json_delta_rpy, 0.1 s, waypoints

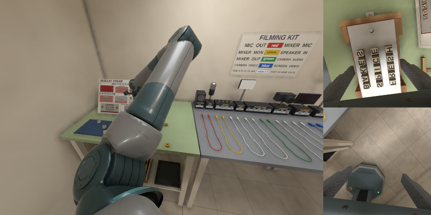R 514 -95 257, 0 0 -100, 0 -100 0, 128. L 279 678 68, 0 0 -100, 63 78 0, 118. Base. Head 60 31. Camera 100 79 532, 43 74 -51, 86 -50 0

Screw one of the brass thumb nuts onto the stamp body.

{"right": {"position": {"x": -0.1, "y": -0.1, "z": 0.0}, "rotation": {"roll": 0.1, "pitch": -0.1, "yaw": 0.0}}, "left": {"position": {"x": 0.5, "y": 0.0, "z": 12.8}, "rotation": {"roll": 0.2, "pitch": -0.1, "yaw": 0.0}}, "head": {"pan": -0.6, "tilt": 0.2}}
